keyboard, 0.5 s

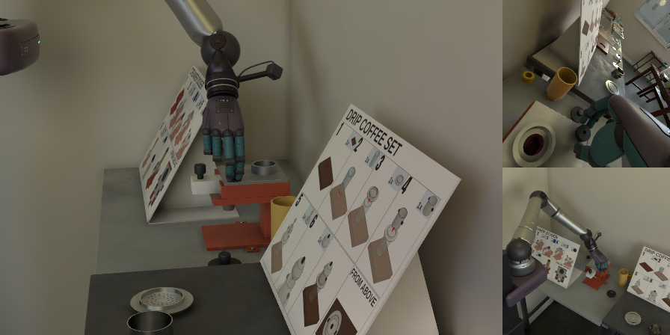R -38 399 1375, 0 100 0, 7 0 -100, 31, tips 15 24 124, 24 70 125, 6 70 125, -10 40 66, -22 39 59. Base. Camera 509, 0 28 96, 100 1 0

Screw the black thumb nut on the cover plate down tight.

> a1 s2 x9 thumb 0 5 0 index 0 -5 0 middle 0 -5 0
